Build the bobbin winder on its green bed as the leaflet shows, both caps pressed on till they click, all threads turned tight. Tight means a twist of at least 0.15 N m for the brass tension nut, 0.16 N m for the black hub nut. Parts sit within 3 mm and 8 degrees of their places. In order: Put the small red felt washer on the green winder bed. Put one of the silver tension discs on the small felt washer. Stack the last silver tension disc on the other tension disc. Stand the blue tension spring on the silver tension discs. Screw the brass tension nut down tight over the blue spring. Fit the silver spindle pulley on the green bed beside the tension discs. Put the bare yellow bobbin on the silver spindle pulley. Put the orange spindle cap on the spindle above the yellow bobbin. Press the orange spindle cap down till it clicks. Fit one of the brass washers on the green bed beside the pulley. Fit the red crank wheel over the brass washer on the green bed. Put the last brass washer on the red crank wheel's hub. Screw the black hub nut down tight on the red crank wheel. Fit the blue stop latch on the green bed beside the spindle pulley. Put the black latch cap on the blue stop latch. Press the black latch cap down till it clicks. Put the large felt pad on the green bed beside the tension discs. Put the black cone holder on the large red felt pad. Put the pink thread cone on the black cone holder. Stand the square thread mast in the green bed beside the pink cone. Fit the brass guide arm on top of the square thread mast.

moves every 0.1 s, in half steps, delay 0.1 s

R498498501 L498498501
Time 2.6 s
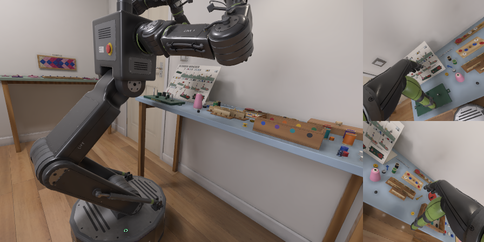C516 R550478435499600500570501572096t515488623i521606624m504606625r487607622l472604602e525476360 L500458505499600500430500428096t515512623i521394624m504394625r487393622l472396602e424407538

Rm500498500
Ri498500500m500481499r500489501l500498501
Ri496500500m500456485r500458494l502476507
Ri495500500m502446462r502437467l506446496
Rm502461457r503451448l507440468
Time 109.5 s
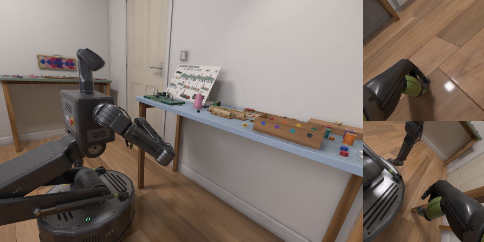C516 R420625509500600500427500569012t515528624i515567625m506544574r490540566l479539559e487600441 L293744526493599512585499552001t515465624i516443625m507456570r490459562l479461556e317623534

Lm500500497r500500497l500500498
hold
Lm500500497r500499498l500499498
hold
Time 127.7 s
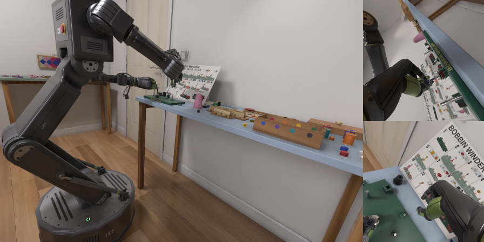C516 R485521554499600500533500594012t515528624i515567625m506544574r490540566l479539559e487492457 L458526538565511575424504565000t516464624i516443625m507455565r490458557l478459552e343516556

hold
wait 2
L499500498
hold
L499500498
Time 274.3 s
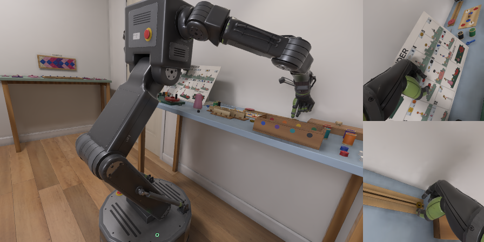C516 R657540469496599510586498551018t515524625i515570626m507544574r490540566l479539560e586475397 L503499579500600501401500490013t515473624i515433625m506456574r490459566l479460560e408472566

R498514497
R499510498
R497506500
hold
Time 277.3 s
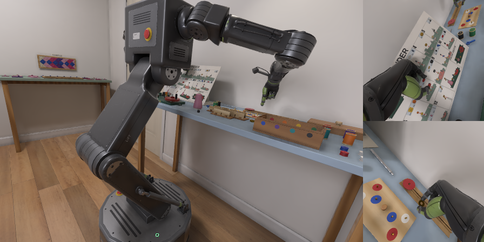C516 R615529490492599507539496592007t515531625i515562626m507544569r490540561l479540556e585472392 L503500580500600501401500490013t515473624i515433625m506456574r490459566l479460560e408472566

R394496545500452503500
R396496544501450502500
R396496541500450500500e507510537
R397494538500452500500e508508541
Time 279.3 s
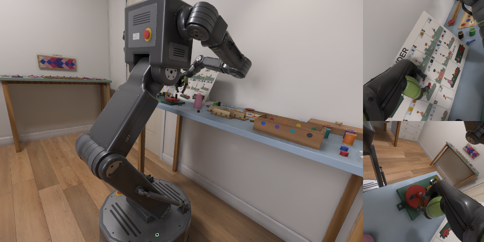C516 R495525522494599491402495518007t515531625i515562626m507544569r490540561l479540556e569485463 L503500580500600501401500490013t515473624i515433625m506456574r490459566l479460560e408472566

R451510501500484500500
R472514498500490500500
R487512499501496502500
R496506498
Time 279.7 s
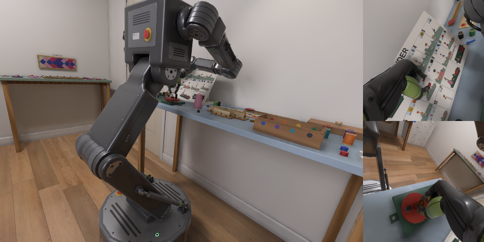C516 R486528522494599490400495507007t515531625i515562626m507544569r490540561l479540556e561486470 L503500580500600501401500490013t515473624i515433625m506456574r490459566l479460560e408472566

R500500497
hold
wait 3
R502498496
hold
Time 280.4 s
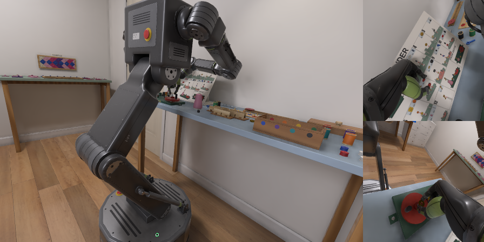C516 R486529522494599491400494507007t515531625i515562626m507544569r490540561l479540556e560487470 L503500580500600501401500490013t515473624i515433625m506456574r490459566l479460560e408472566

R502500496
hold
hold
hold
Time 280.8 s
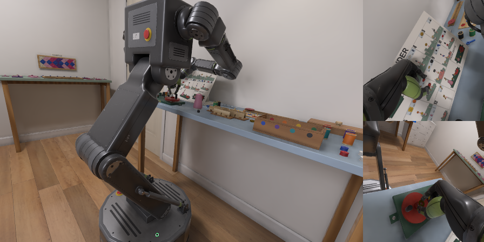C516 R486529522494599491400494507007t515531625i515562626m507544569r490540561l479540556e560487470 L503500580500600501401500490013t515473624i515433625m506456574r490459566l479460560e408472566

hold
R499502496
R499504496
R500504497
R500502497
hold
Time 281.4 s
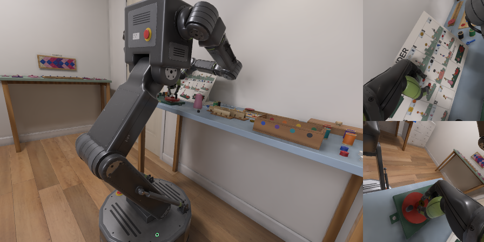C516 R486530522494599491400494507007t515531625i515562626m507544569r490540561l478540556e560488469 L503500580500600501401500490013t515473624i515433625m506456574r490459566l479460560e408472566

hold
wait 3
R500500497
R500502497
hold
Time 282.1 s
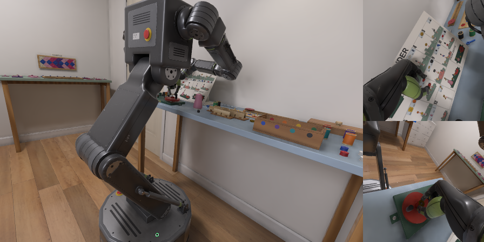C516 R486530522494599491400494507007t515531625i515562626m507544569r490540561l479540556e560488469 L503500580500600501401500490013t515473624i515433625m506456574r490459566l479460560e408472566

R500502497
hold
R500502497
R500504497
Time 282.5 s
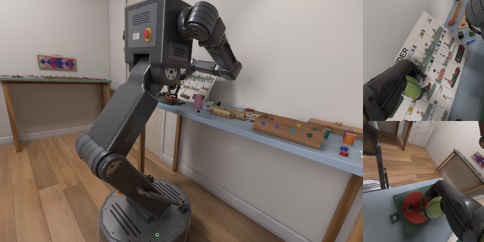C516 R486531522494599491400494507007t515531625i515562626m507544569r490540561l479540556e560488469 L503500580500600501401500490013t515473624i515433625m506456574r490459566l479460560e408472566

R500506497
R500506497
R499504498i500498500m500500499r500501499l500500499
R499502498
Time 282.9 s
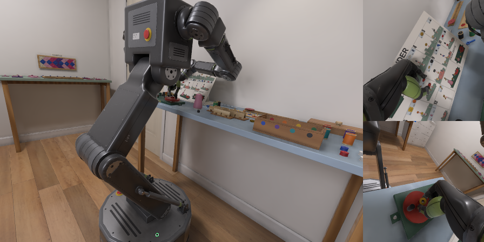C516 R486532522494599490400494507001t516535624i516558625m507544569r490540561l479540556e560489469 L503500580500600501401500490013t515473624i515433625m506456574r490459566l479460560e408472566

R500498497t499501500
Rt499502500i500499500
Ri500498500
hold
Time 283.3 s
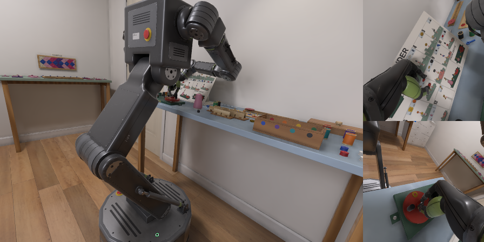C516 R486533522494599491400494507000t515536624i516557625m507544568r490541560l478540555e560489469 L503500580500600501401500490013t515473624i515433625m506456574r490459566l479460560e408472566

Rt500502499i500497499
Rt500503500
hold
Rt500496501i500506501
Rt500483503i499522504m499500502r500500501
Rt500468502i498533502m499499503r500500502l501500502
Rt499463499i499534498m500499504r500501503l501499503
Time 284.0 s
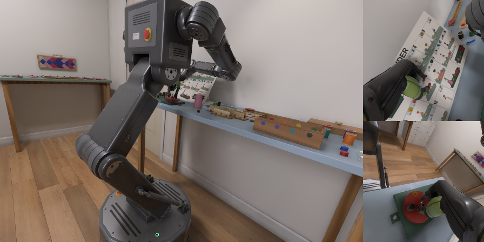C516 R486533522494599491400494507016t515526626i515572629m506544570r490541561l478540555e560489469 L503500580500600501401500490013t515473624i515433625m506456574r490459566l479460560e408472566

Rt500468496i501522496m500499503r500501503l500499504
Rm500500502r500500502
Ri500513497m500501502l500500502
Rt500497499r500499501
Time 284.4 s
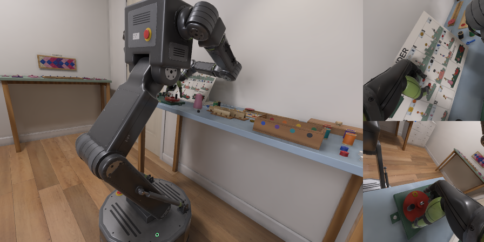C516 R486533522494599491400494507065t515490623i516596627m506543573r490542564l478539559e560489469 L503500580500600501401500490013t515473624i515433625m506456574r490459566l479460560e408472566

hold
Rt500499500r500499501
R500490497t500515501i500488501r500499501
R500476497t500517499i500488501
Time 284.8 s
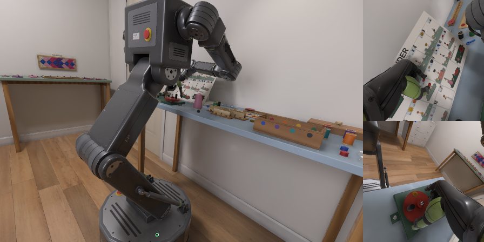C516 R486533522494599491400494507070t515488623i515603625m506544574r490541565l479539560e560489469 L503500580500600501401500490013t515473624i515433625m506456574r490459566l479460560e408472566

R498456497503508498500t500514497i500488497
R493440490508524497500t500509492i500490489
R483452483511538495500t501511485i501488483
R470488472514544492500t501511486i501490486
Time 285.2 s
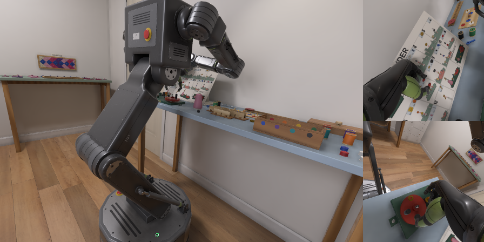C516 R485523521495600495402496519040t515509618i515583618m506544574r490540566l479539560e563486468 L503500580500600500401500490013t515473624i515433625m506456574r490459566l479460560e408472566

R467524472514546492500t501511491i501490493
R476546478514546492500t500503499i500501500
R488552487511538492500t500503499i500498499m500500498r500500498l500500498
R494544492508526494500t500503499i500495499m499500500r499500500l501500500
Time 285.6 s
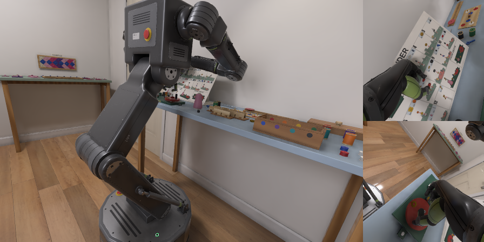C516 R480528517501600504412499548024t516520607i516574608m506544574r490540566l479539560e565489464 L503500580500600501401500490013t515473624i515433625m506456574r490459566l479460560e408472566

R498530497505516496500i501494499m500500501r500500501
R500516497m500500501l500500501
Rt500502500
hold
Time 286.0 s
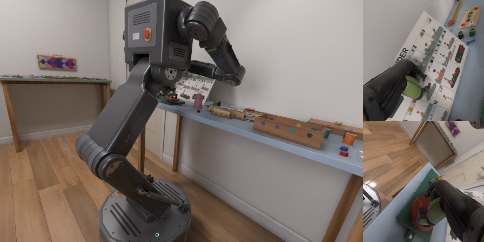C516 R480535517505600508419499559019t516523606i517570607m506544575r490540566l479539560e563494461 L503500580500600501401500490013t515473624i515433625m506456574r490459566l479460560e408472566

Ri500498500m500500499r500500499l500500499
Rt501501500i500500501m500500499r499500500
Ri500498500m500500499r500500499
Ri500501500m500500501r500500501
Rm500500501l501500501
R500502497i500501500
R502506499
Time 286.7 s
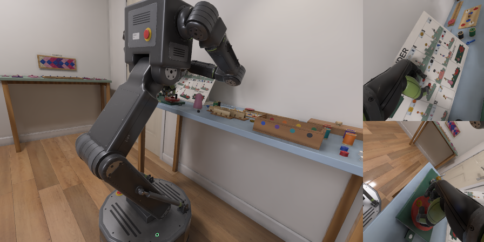C516 R480535517505600508419499559017t517525606i517569608m506544574r490540566l479539560e563494461 L503500580500600501401500490013t515473624i515433625m506456574r490459566l479460560e408472566

R502508499
R500510497r500500499
R500510497
R500510497
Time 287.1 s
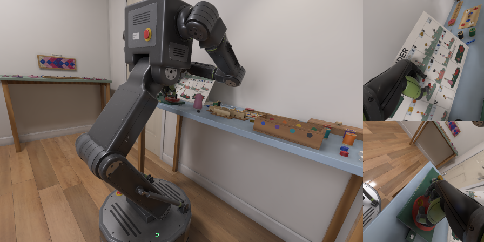C516 R480538517505600508419499559017t517525606i517570608m506544574r490540566l479539560e563495461 L503500580500600501401500490013t515473624i515433625m506456574r490459566l479460560e408472566

R500508497
R500504497
R500502497
R499502498
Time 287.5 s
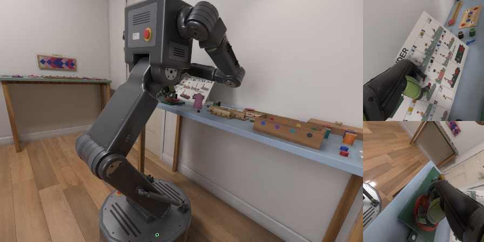C516 R480539517505600508419499559017t517525606i517570608m506544574r490540566l479539560e563496460 L503500580500600501401500490013t515473624i515433625m506456574r490459566l479460560e408472566

R499502498
R500504497
hold
R500496497
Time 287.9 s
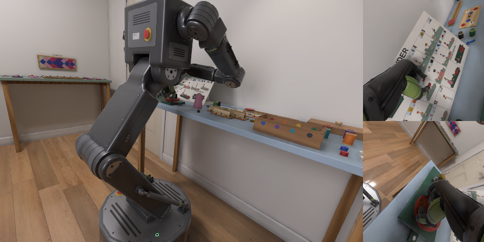C516 R480540517505600508419499559016t517525606i517569607m506544574r490540566l479539560e563497460 L503500580500600501401500490013t515473624i515433625m506456574r490459566l479460560e408472566

hold
hold
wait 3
Rt500505500i500495500
hold
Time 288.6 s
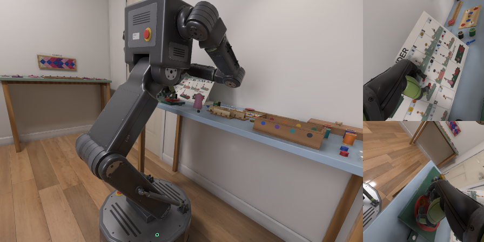C516 R480540517505600508419499559016t517525606i517569607m506544574r490540566l479539560e563496460 L503500580500600501401500490013t515473624i515433625m506456574r490459566l479460560e408472566

Ri500495500
Ri500495500
Rt500501500
Rt500502500i500495500
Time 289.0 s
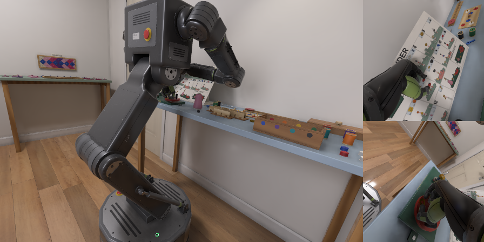C516 R480540517505600508419499559009t517530606i518564607m506544574r490540566l479539560e563496460 L503500580500600501401500490013t515473624i515433625m506456574r490459566l479460560e408472566

Rt500503500i500496500
Rt500503500i500501500
Rt500501499i500498499m500500499l500500499
R500500497t501502498i501496498m500500497r500500497l500500497
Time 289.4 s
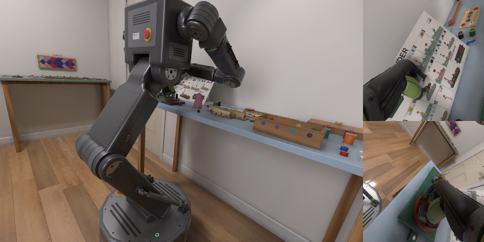C516 R480540517505600508419499559006t517531607i518561608m506544574r490540566l479539560e563496460 L503500580500600501401500490013t515473624i515433625m506456574r490459566l479460560e408472566

hold
Rt501503499m500500497r500500497l500500497
R500500497m500500497r500500497l500500498
Rt500503498m500500497r500500497l501501498
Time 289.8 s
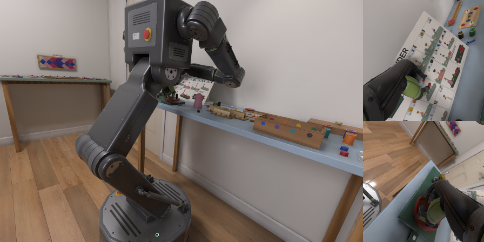C516 R480540517505600508419499559006t518531607i518561608m506544571r490540563l479539557e563497460 L503500580500600501401500490013t515473624i515433625m506456574r490459566l479460560e408472566

R500502497m500500497l501501498
hold
R500500497m500500497r500501498l500501498
hold
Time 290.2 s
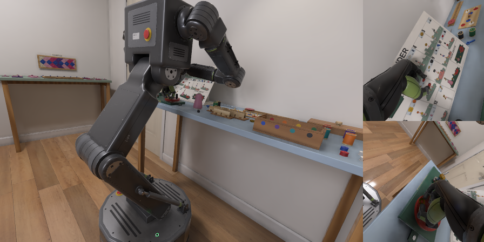C516 R480540517505600508419499559006t518532606i518561608m506544567r490540560l479540554e563497460 L503500580500600501401500490013t515473624i515433625m506456574r490459566l479460560e408472566

hold
R500498497t500502499i500497499
Rt500501500i500499500m500500501r500500501l500500501
R500500497t500498500i500502500
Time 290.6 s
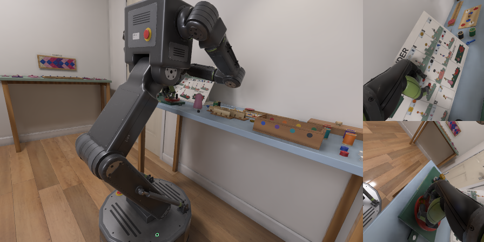C516 R480540517505600508419499559006t518532607i518561608m506544565r490541559l479541553e563497460 L503500580500600501401500490013t515473624i515433625m506456574r490459566l479460560e408472566

Rt500496501i500504500
Rt499493501i499508500m500500502r500500501l500499501
Rt499493501i499508500m500500504r500500502l500500502
Rt500494500i499506500m500500506r500499504l500500502
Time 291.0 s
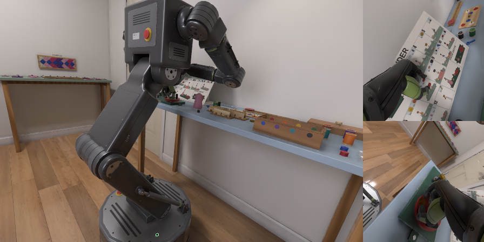C516 R480540517505600508419499559013t517527607i518566607m506544567r491541560l478540554e563497460 L503500580500600501401500490013t515473624i515433625m506456574r490459566l479460560e408472566

Rt500496499i499504500m500500505r500500504l500500502
Rt500499500i499502501m500500504r499500504l501498504
R499498498t500503499i500499500m500500501
R499496498498500501500t500505499i500496499m500500497r500500498l500500499
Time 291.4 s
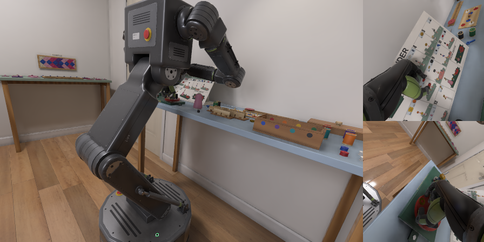C516 R480540517505600508419499559019t517523606i517571607m506544573r490540564l479540557e563497460 L503500580500600501401500490013t515473624i515433625m506456574r490459566l479460560e408472566

R499494498494498505500l500500497
R499492496490496507500i500498500m500500497r500500497
R498494494489496508500i500499500m500500497r500500497l501501498
R499496496489496508500t500498501i500502501m500500504r500500502l500500503
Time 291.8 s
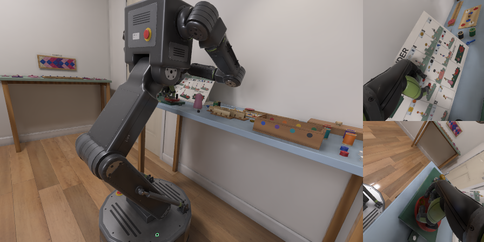C516 R480539516501600502418499558013t517528605i517567606m506544570r490540562l479539556e563496460 L503500580500600501401500490013t515473624i515433625m506456574r490459566l479460560e408472566

Rr500501504
hold
Rr500500502
hold
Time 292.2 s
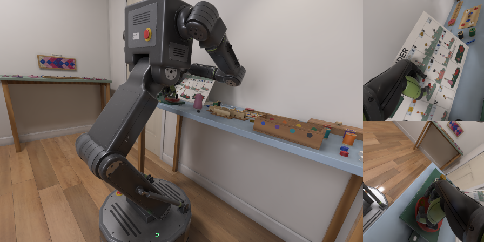C516 R479539516498600498417499556015t517526606i517569607m506544574r490540566l478539559e563495461 L503500580500600501401500490013t515473624i515433625m506456574r490459566l479460560e408472566

hold
R499500496
hold
R499500496
R499500496
R499502496
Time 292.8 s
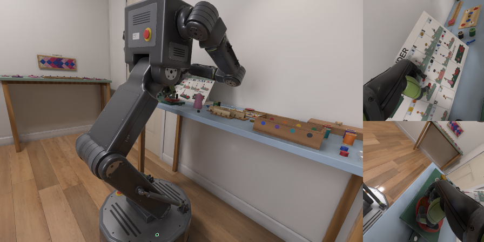C516 R479539516498600498417499556015t517526606i517569607m506544574r490540566l478539559e563495461 L503500580500600501401500490013t515473624i515433625m506456574r490459566l479460560e408472566

R499502498
R499502498
R500502497
R500502497
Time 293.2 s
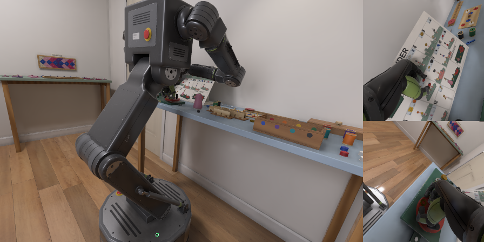C516 R479540516498600498417499556016t517526606i517569607m506544574r490540566l478539559e563496461 L503500580500600501401500490013t515473624i515433625m506456574r490459566l479460560e408472566

hold
R500498497i499500501
hold
hold
